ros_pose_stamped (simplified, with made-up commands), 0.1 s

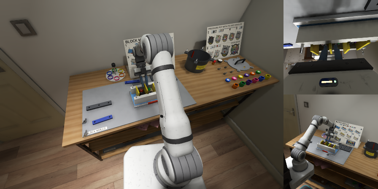R 548 64 106, -66 -13 -74, 21 -98 -1, 21. Base. Camera 0 142 678, 63 -6 -77, -10 -99 0
pose: {position: {x: 0.5479, y: 0.0643, z: 0.1060}, orientation: {x: 0.927, y: 0.099, z: -0.359, w: 0.034}}
gripper: {position: 0.0206}
base: {forward: 0.0000, left: 0.0000, turn_left: 0.000}

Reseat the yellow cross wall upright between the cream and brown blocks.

pose: {position: {x: 0.5480, y: 0.0643, z: 0.1032}, orientation: {x: 0.928, y: 0.099, z: -0.358, w: 0.034}}
base: {forward: 0.0001, left: 0.0000, turn_left: 0.000}
